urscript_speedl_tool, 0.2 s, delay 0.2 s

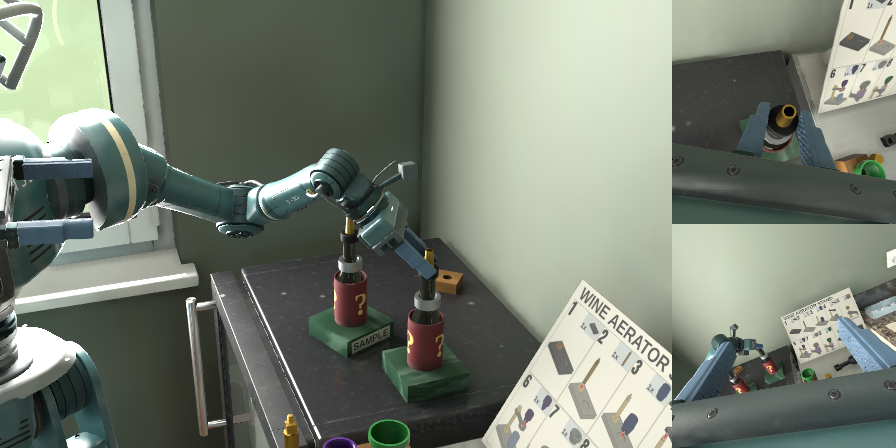R -283 380 892, 97 7 24, 22 18 -96, 110. L 134 659 1256, 69 71 -10, -15 0 -99, 31. Base. Camera 877, -1 42 91, 100 2 0

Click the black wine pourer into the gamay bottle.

speedl(in_tool([0.000, 0.000, 0.000, 0.00, 0.00, 0.00]), a=5) # right
rq_move(0) # right
speedl(in_tool([-0.004, -0.002, 0.005, 0.00, -0.02, 0.00]), a=5) # left
rq_move(137) # left
set_base([0.000, 0.000, 0.00])
